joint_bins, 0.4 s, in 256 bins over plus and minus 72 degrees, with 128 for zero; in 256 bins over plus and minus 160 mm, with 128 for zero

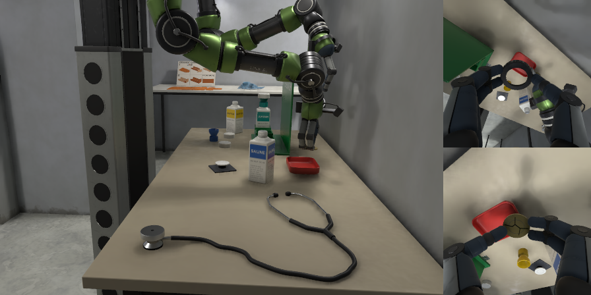R joints -23 11 71 39 -64 109, 499 25 83, 0 1 -100, -13 -99 -1, 30, tips 0 -23 129, 12 24 131, -12 23 130. L joints -3 0 113 26 -82 142, 500 149 253, 0 0 -100, 71 -71 0, 46, tips 0 32 145, 12 -31 146, -12 -31 146. Torso joints 811. Base. Camera 578 -1013 344, -31 92 -25, 95 32 1

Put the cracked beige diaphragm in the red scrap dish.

120 134 115 131 126 114 31 128 128 128 128 128 128 128 128 128 128 128 128 128 128 128 62 128 128 128 128 128 128 128 129 128 128 128 128 128
